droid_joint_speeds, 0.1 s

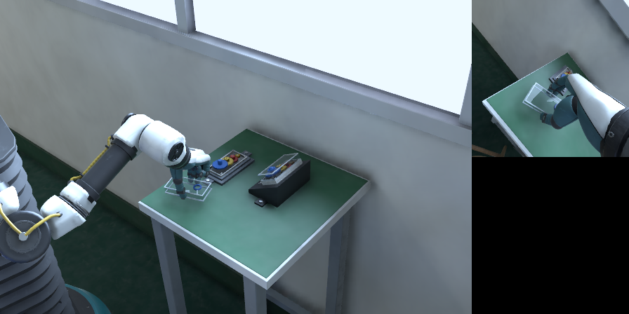R joints 11 40 110 56 -77 -19, 470 -335 840, 0 0 -100, 83 56 0, 44, tips 15 18 124, 23 77 125, 6 76 125, -10 41 57, -21 41 52. Torso joints 313. Base. Camera 27 -1250 1649, 43 68 -59, 82 -57 -5

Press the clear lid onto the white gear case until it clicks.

[0.06, -0.28, 0.12, -0.68, -0.12, 0.70, 0.69, 0.000, 0.000, 0.000, 0.000, 0.000, 0.000, 0.000, 0.000, 0.000, 0.004, 0.017, -0.004, -0.004, 0.008, -0.009, 0.000, 0.000, 0.000, 0.00]
